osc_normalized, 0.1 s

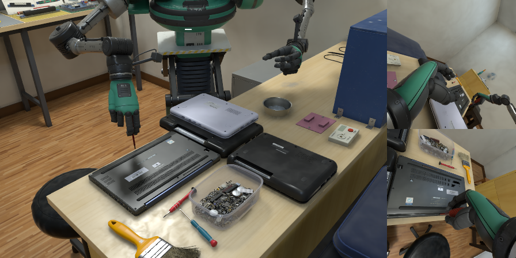R 528 -232 94, -16 -9 -98, 97 16 -18, 10, tips 16 33 124, 24 59 125, 7 56 125, -10 43 56, -22 42 51. L 363 211 207, 36 -93 -2, -93 -36 -3, 42, tips 15 -18 124, 23 -75 126, 6 -75 125, -10 -40 66, -21 -39 60. Base. Camera 1373 -137 584, -85 8 -51, 11 99 -2

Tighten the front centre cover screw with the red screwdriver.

[-0.002, 0.003, -0.002, 0.000, 0.002, 0.306, 0.99, 0.000, 0.000, 0.000, 0.000, 0.000, 0.000, 0.000, 0.000, 0.000, 0.000, 0.000, 0.000, 0.000, 0.000, 0.000, 0.000, 0.000, 0.000, 0.000, 0.000, 0.000, 0.12, 0.000, 0.000, 0.000, 0.000, 0.000, 0.000, 0.000, 0.000, 0.000, 0.000, 0.000, 0.000, 0.000, 0.000, 0.000, 0.000, 0.000, 0.000]
